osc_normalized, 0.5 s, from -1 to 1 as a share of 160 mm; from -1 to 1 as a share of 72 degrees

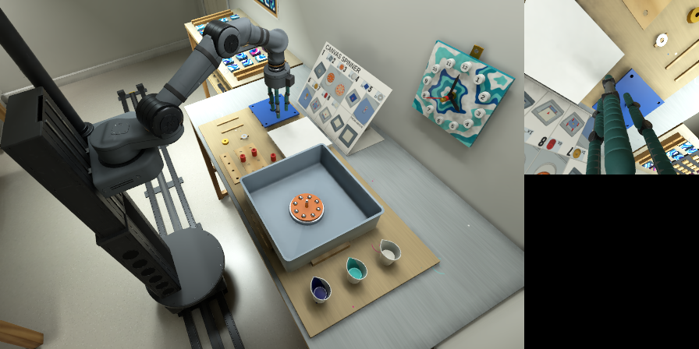R 665 97 937, 0 0 -100, -100 7 0, 50. Base. Camera 228 -807 1737, 21 60 -77, 90 -43 -9

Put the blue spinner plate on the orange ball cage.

[0.124, 0.602, -0.095, 0.001, 0.001, 0.120, 0.22, 0.000, 0.000, 0.000]
